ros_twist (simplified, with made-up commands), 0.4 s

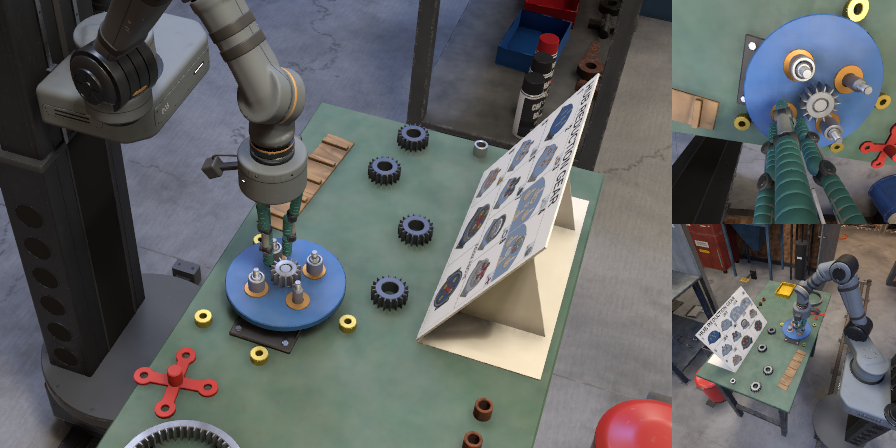R 438 -212 65, 0 0 -100, 84 -54 0, 24. Base. Camera 854 -1175 1135, -22 68 -70, 94 34 3

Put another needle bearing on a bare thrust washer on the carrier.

twist: {linear: {x: 0.000, y: 0.000, z: -0.003}, angular: {x: 0.00, y: 0.00, z: 0.00}}
gripper: {position: 0.039}
cmd_vel: {linear: {x: 0.000, y: 0.000}, angular: {z: 0.000}}
